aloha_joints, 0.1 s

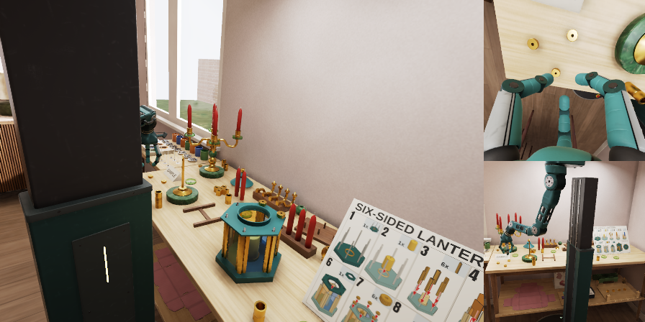R joints 56 16 77 21 -60 145, 363 -355 118, -1 0 -100, -90 43 1, 40, tips 0 -28 153, 25 14 152, -24 14 153. Torso joints 832. Base. Camera -698 136 544, 65 -69 -33, -70 -71 9
[0.972, 0.284, 1.347, 0.375, -1.040, 2.523, 0.27, 0.000, -0.028, 0.153, 0.025, 0.014, 0.152, -0.024, 0.014, 0.153, 0.832, 0.000, 0.000, 0.000]

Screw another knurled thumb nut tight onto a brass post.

[0.935, 0.307, 1.145, 0.508, -0.926, 2.289, 0.27, 0.000, -0.029, 0.153, 0.025, 0.014, 0.152, -0.024, 0.014, 0.153, 0.832, 0.000, 0.000, 0.000]
